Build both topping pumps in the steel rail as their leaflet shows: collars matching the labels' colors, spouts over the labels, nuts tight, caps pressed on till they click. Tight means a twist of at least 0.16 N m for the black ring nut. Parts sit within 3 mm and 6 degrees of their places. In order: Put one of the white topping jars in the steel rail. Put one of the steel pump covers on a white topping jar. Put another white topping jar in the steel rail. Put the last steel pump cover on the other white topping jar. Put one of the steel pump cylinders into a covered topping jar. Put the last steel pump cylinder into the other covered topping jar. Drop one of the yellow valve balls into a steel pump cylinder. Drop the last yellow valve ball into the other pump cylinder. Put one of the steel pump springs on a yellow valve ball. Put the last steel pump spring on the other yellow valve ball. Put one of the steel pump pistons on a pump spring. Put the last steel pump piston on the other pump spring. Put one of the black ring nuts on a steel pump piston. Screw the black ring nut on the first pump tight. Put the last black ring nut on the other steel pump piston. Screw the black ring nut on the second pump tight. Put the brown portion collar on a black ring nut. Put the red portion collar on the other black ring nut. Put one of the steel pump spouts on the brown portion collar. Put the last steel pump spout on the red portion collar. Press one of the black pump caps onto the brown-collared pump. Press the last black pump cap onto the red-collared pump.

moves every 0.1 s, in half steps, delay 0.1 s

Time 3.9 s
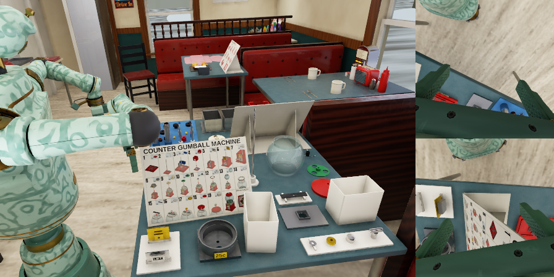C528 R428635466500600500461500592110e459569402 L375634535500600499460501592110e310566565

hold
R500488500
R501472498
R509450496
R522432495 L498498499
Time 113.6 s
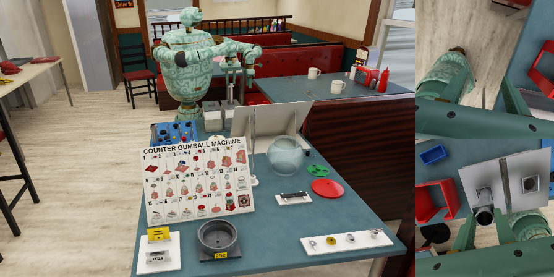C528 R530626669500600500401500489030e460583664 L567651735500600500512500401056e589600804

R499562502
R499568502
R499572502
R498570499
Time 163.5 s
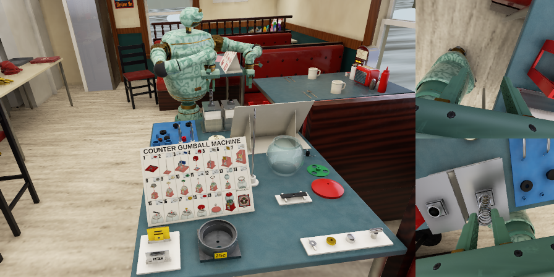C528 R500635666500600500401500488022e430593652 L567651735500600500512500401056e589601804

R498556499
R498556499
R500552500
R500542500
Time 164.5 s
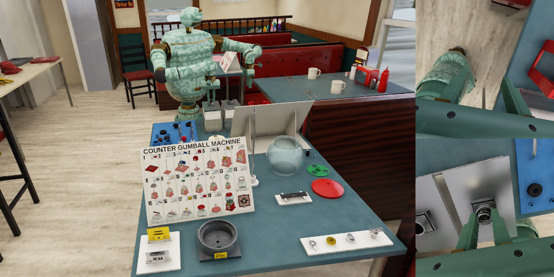C528 R499651666500600500401500488022e429603654 L567651735500600500512500401056e589601804

R497498501
hold
hold
hold
R500498500500500500510
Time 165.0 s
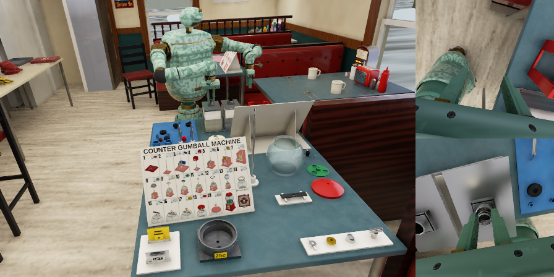C528 R499651666500600500401500488022e429603654 L567651735500600500512500401056e589601804

hold
hold
R499500502
R499492502
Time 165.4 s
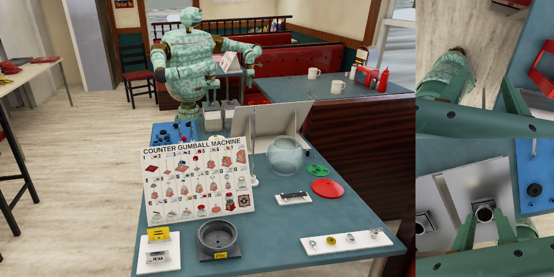C528 R499651666500600500401500488032e429603654 L567651735500600500512500401056e589601804

R497480501
R493472489
R486472473
R475482449
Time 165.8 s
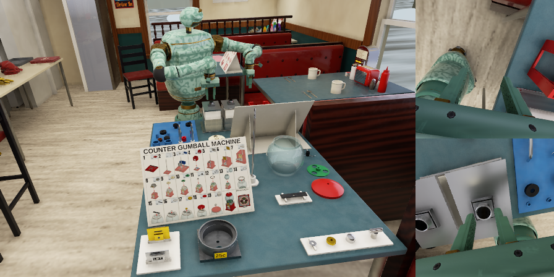C528 R498647664500600500401500488032e428601653 L567651735500600500512500401056e589601804

R461496422
R453510402e447500495
R446514391
R445514388
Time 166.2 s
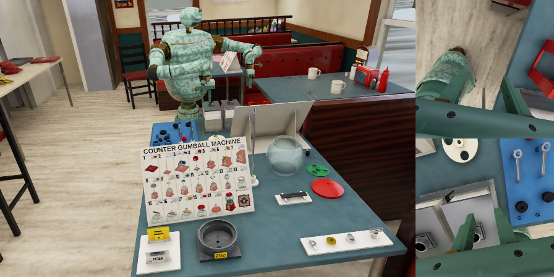C528 R490647647500600500401500488032e420598651 L567651735500600500512500401056e589601804

R444512385
R444512385
R445514388498500499500
R450516396
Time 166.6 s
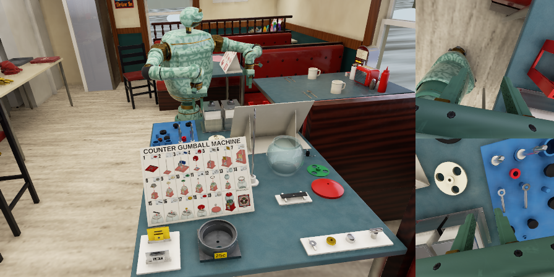C528 R478650624500600501401500488032e412597651 L567651735500600500512500401056e589601804

R456522411
R471528437
R485536467
R496530488
